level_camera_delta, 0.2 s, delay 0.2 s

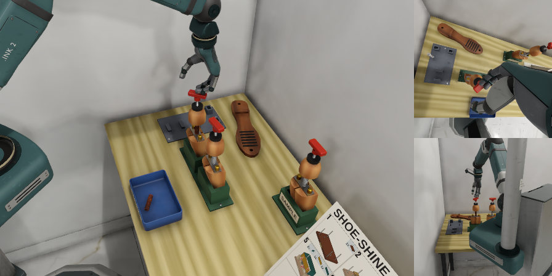R -23 590 847, -60 80 9, 78 61 -13, 44, tips 15 17 124, 21 76 126, 4 77 125. Base. Camera 1687, 3 69 72, 100 -4 0

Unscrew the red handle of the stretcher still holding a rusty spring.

R498514498500485500499t499500500i500500500m500500500 B500500500
